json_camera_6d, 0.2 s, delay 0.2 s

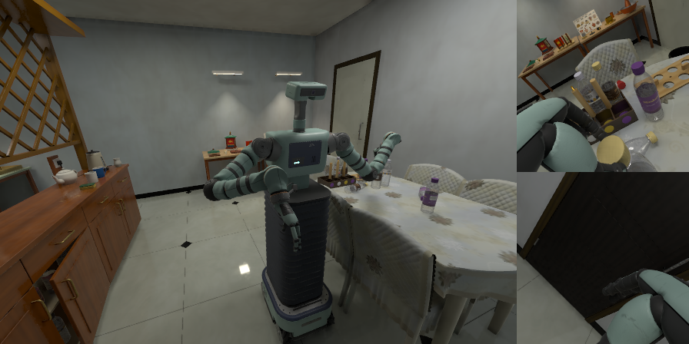R 103 212 612, 4 95 32, 30 29 -91, 81, tips 13 -10 103, 18 89 104, 3 90 105. L 873 -93 1372, 30 86 42, 44 26 -86, 15, tips 13 -19 104, 13 -57 105, 6 -37 54. Base. Camera 675, -4 -95 -31
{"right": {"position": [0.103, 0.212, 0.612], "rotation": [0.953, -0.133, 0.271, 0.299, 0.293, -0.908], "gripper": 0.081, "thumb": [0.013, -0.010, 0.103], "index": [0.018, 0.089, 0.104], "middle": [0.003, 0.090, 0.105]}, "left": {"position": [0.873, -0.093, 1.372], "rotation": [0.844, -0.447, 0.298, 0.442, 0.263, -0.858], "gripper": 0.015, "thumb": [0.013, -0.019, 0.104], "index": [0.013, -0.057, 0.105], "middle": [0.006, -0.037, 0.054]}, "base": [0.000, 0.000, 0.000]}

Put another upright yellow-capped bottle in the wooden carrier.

{"right": {"position": [0.103, 0.212, 0.612], "rotation": [0.953, -0.133, 0.271, 0.299, 0.292, -0.908], "gripper": 0.081, "thumb": [0.013, -0.010, 0.103], "index": [0.018, 0.089, 0.104], "middle": [0.003, 0.090, 0.105]}, "left": {"position": [0.839, -0.160, 1.414], "rotation": [0.840, -0.448, 0.306, 0.451, 0.262, -0.853], "gripper": 0.000, "thumb": [0.014, -0.030, 0.102], "index": [0.015, -0.046, 0.102], "middle": [0.006, -0.037, 0.054]}, "base": [0.000, 0.000, 0.000]}
